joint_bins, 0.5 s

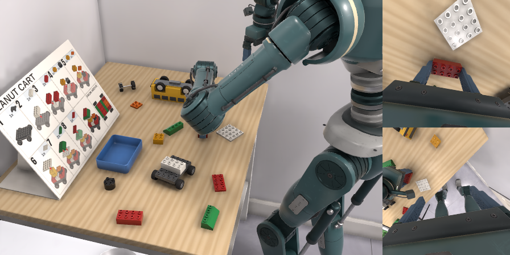R joints 121 -4 -134 107 -62 42 -94, 352 14 214, 0 0 -100, 0 -100 0, 110. L joints 29 39 -58 96 45 -83 -88, 396 209 17, 0 1 -100, -71 70 1, 63. Torso joints 466. Base. Camera -422 977 840, 61 -53 -59, -66 -76 1

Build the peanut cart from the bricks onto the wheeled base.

128 128 128 128 128 128 128 255 133 137 140 151 137 106 155 117 128 128 128 128
